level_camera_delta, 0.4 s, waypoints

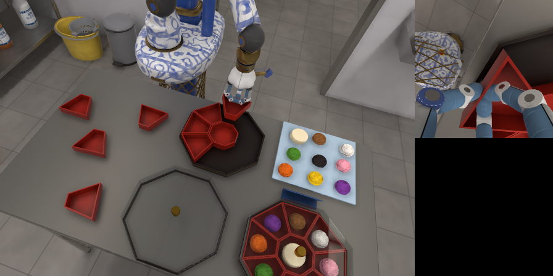R 155 683 637, 0 100 0, -33 0 -94, 0, tips 0 -10 144, 5 3 143, -6 4 143. Base. Camera 757, 6 83 56, 100 -7 0

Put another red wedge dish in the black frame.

R498512500500500500507t500516491i482489486m518490487 B500500500
